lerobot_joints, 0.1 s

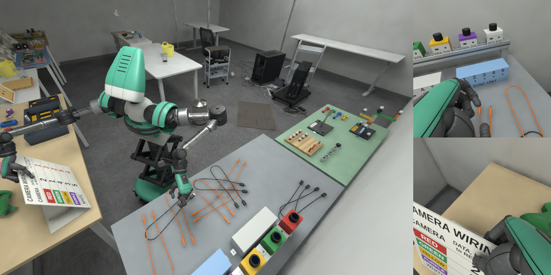R joints 83 47 -52 72 83 -84 47, 627 -246 1004, -23 57 -79, 90 -19 -40, 0, tips 16 37 124, 22 52 126, 3 50 123, -12 47 122, -28 49 110. L joints 72 114 -64 131 58 -57 107, 441 470 992, 45 -21 -87, -44 -90 -1, 17, tips 17 -25 106, 17 -70 108, 6 -44 74, -10 -40 66, -21 -39 60. Torso joints 214. Base. Camera 745 735 1748, -69 -27 -68, -39 92 2
{"right_j1.pos": 83.1, "right_j2.pos": 46.9, "right_j3.pos": -51.8, "right_j4.pos": 72.2, "right_j5.pos": 83.1, "right_j6.pos": -84.0, "right_j7.pos": 47.4, "right_grip.pos": 0, "right_thumb_x.pos": 15.6, "right_thumb_y.pos": 36.9, "right_thumb_z.pos": 124.3, "right_index_x.pos": 22.0, "right_index_y.pos": 52.4, "right_index_z.pos": 126.3, "right_middle_x.pos": 2.6, "right_middle_y.pos": 49.6, "right_middle_z.pos": 122.9, "right_ring_x.pos": -12.3, "right_ring_y.pos": 46.7, "right_ring_z.pos": 121.9, "right_little_x.pos": -27.5, "right_little_y.pos": 48.6, "right_little_z.pos": 109.6, "left_j1.pos": 71.7, "left_j2.pos": 114.4, "left_j3.pos": -63.7, "left_j4.pos": 130.5, "left_j5.pos": 58.1, "left_j6.pos": -56.6, "left_j7.pos": 107.3, "left_grip.pos": 18, "left_thumb_x.pos": 16.7, "left_thumb_y.pos": -24.6, "left_thumb_z.pos": 106.4, "left_index_x.pos": 17.0, "left_index_y.pos": -69.5, "left_index_z.pos": 107.6, "left_middle_x.pos": 6.2, "left_middle_y.pos": -43.5, "left_middle_z.pos": 74.2, "left_ring_x.pos": -9.7, "left_ring_y.pos": -40.5, "left_ring_z.pos": 66.2, "left_little_x.pos": -21.2, "left_little_y.pos": -39.1, "left_little_z.pos": 59.8, "t1.pos": 213.5, "forward.pos": 0.0, "left.pos": 0.0, "turn_left.pos": 0.0}

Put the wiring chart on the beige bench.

{"right_j1.pos": 83.1, "right_j2.pos": 46.9, "right_j3.pos": -51.8, "right_j4.pos": 72.1, "right_j5.pos": 83.1, "right_j6.pos": -84.1, "right_j7.pos": 47.4, "right_grip.pos": 1, "right_thumb_x.pos": 15.6, "right_thumb_y.pos": 36.0, "right_thumb_z.pos": 124.2, "right_index_x.pos": 21.0, "right_index_y.pos": 54.4, "right_index_z.pos": 126.3, "right_middle_x.pos": 1.6, "right_middle_y.pos": 52.1, "right_middle_z.pos": 122.9, "right_ring_x.pos": -12.3, "right_ring_y.pos": 49.3, "right_ring_z.pos": 121.9, "right_little_x.pos": -27.5, "right_little_y.pos": 51.1, "right_little_z.pos": 109.5, "left_j1.pos": 71.7, "left_j2.pos": 114.4, "left_j3.pos": -63.7, "left_j4.pos": 130.6, "left_j5.pos": 58.1, "left_j6.pos": -56.6, "left_j7.pos": 107.3, "left_grip.pos": 18, "left_thumb_x.pos": 16.8, "left_thumb_y.pos": -23.9, "left_thumb_z.pos": 106.4, "left_index_x.pos": 17.1, "left_index_y.pos": -68.9, "left_index_z.pos": 107.7, "left_middle_x.pos": 6.1, "left_middle_y.pos": -42.8, "left_middle_z.pos": 74.4, "left_ring_x.pos": -9.8, "left_ring_y.pos": -40.5, "left_ring_z.pos": 65.5, "left_little_x.pos": -20.6, "left_little_y.pos": -39.1, "left_little_z.pos": 59.8, "t1.pos": 213.6, "forward.pos": 0.0, "left.pos": -0.2, "turn_left.pos": 0.0}
